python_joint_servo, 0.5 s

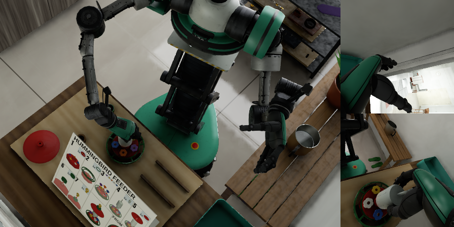R joints 79 35 -95 74 121 -68 -82, 476 -94 168, 0 -1 -100, -35 94 -1, 49, tips 15 12 124, 24 76 125, 6 77 125, -10 41 58, -21 40 52. L joints 51 23 12 120 24 -88 110, 529 322 673, 83 -55 10, -55 -78 31, 96, tips 15 12 123, 21 -106 124, 4 -106 125, -13 -107 122, -28 -104 102. Torso joints 376. Base. Camera 1011 224 1628, -43 -13 -89, -47 88 10
right.servo_j([1.386, 0.616, -1.655, 1.294, 2.115, -1.184, -1.439])
right.gripper.move(0.049)
right.move_thumb(0.015, 0.012, 0.124)
right.move_index(0.024, 0.076, 0.125)
right.move_middle(0.006, 0.077, 0.125)
right.move_ring(-0.010, 0.041, 0.058)
right.move_little(-0.021, 0.040, 0.052)
left.servo_j([0.887, 0.403, 0.210, 2.102, 0.420, -1.535, 1.922])
left.gripper.move(0.096)
left.move_thumb(0.015, 0.012, 0.123)
left.move_index(0.021, -0.106, 0.124)
left.move_middle(0.004, -0.106, 0.125)
left.move_ring(-0.013, -0.107, 0.122)
left.move_little(-0.028, -0.104, 0.102)
torso.move(0.376)
base.move(0.000, 0.000, 0.000)

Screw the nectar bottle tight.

right.servo_j([1.571, 0.821, -1.944, 1.728, 1.646, -0.556, -0.243])
right.gripper.move(0.034)
right.move_thumb(0.016, 0.027, 0.123)
right.move_index(0.023, 0.068, 0.124)
right.move_middle(0.007, 0.068, 0.123)
right.move_ring(-0.010, 0.042, 0.057)
right.move_little(-0.021, 0.041, 0.052)
left.servo_j([0.879, 0.402, 0.210, 2.103, 0.418, -1.530, 1.922])
torso.move(0.378)
